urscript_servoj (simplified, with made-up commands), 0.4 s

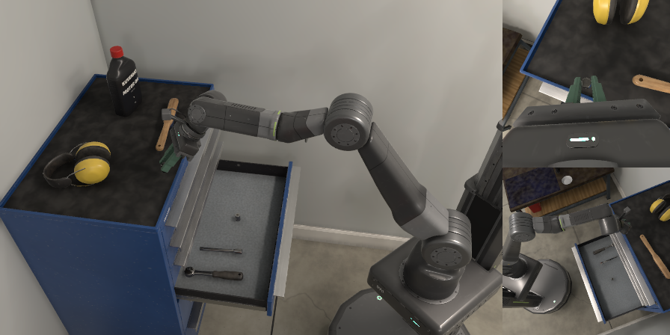R joints 53 49 40 24 58 140, 542 -610 453, 60 -22 -77, -34 -94 0, 19. Torso joints 374. Camera 898 318 1362, -41 -59 -69, -81 58 -1
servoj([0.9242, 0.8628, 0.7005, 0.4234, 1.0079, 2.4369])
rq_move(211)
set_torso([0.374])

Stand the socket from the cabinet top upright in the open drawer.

servoj([1.0000, 0.6793, 1.0445, 0.5101, 0.9072, 2.2717])
rq_move(254)
